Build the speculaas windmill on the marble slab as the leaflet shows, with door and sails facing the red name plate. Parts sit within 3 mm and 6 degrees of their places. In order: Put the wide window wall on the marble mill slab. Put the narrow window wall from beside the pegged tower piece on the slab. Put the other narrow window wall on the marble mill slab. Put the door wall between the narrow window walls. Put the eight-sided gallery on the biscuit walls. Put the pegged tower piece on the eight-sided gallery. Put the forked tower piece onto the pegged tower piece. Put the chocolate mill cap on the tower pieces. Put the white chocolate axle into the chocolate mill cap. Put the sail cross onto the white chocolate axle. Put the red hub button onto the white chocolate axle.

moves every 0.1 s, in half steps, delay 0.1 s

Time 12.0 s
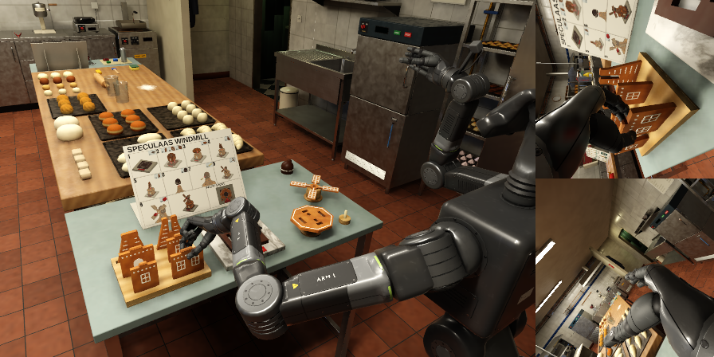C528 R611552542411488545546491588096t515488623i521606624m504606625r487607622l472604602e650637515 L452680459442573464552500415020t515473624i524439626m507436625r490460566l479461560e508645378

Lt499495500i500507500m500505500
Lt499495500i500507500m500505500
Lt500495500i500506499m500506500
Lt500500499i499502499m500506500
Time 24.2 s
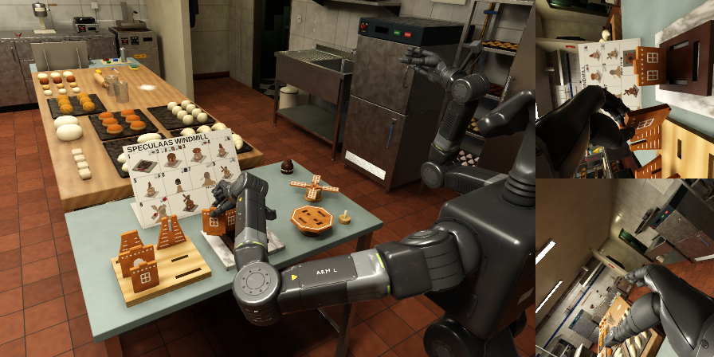C528 R611552542411488545546491588096t515488623i521606624m504606625r487607622l472604602e650637516 L471661484432573510485500401005t515466625i524445625m505447626r490457556l478458550e506639380

L555498518500542500500
L556498520500542500500
L556502520500542500500
L556504523500540500500
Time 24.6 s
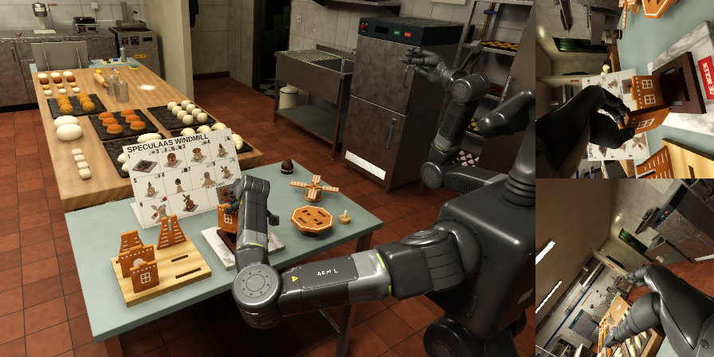C528 R611552542411488545546491588096t515488623i521606624m504606625r487607622l472604602e649637516 L481661489437572528458500409005t515466625i524445625m505447626r490457556l478458550e505638378

L555506525499542498500
L555508530499542498500
L555510533502540499500t500486496
L554516540500540500500
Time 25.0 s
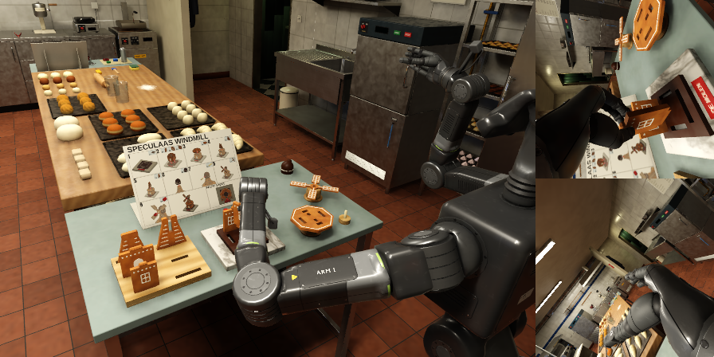C528 R611552542411488545546491588096t515488623i521606624m504606625r487607622l472604602e649637516 L492663494448573544435500424005t515466625i524445625m505447626r490457556l478458550e506639380

L547524547500540500500
L534528549500536500500
L516528542500528500500
L504522530500518500500
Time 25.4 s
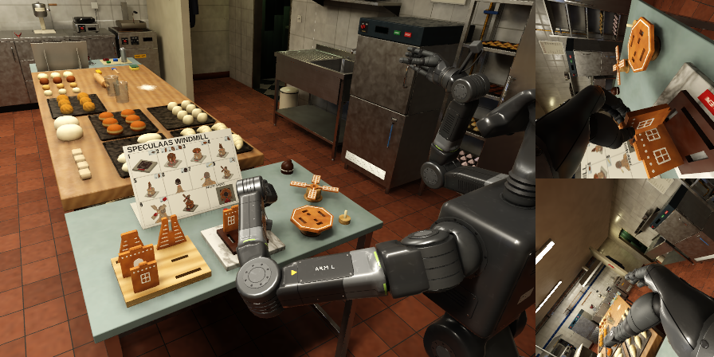C528 R611552542411488545546491588096t515488623i521606624m504606625r487607622l472604602e649637516 L500668504461573556418500443005t515467625i524445625m505447626r490457556l478458550e507643389

L500510516500510500500
hold
L502496499
hold
